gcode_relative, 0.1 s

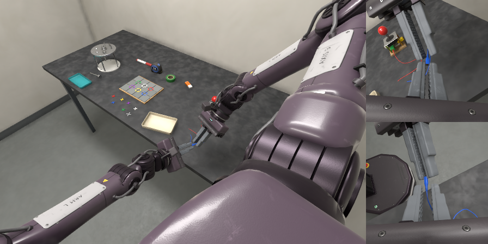R 338 -401 144, 16 65 -75, 95 -29 -5, 12. L 351 -365 138, -10 -91 -39, -81 31 -50, 5. Camera 107 -62 737, 44 -48 -76, -74 -67 0

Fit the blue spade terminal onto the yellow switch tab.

T1 G91 G1 X0.2 Y-0.1 Z-0.7 A-0.6 B3.6 C0.7 S11.6
T2 G91 G1 X0.7 Y0.0 Z0.1 A-1.0 B-3.0 C-0.6 S0.0
